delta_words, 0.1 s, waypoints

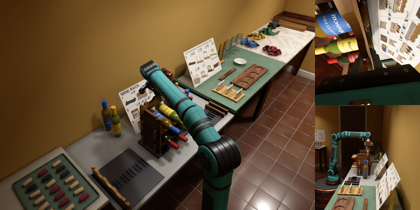R 23 786 1024, 24 94 25, -72 0 69, 26. Base. Camera 1085, 1 64 77, 100 -1 0

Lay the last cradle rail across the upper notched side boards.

R left 6 up 38 near 7 tipaway 0 B500500500
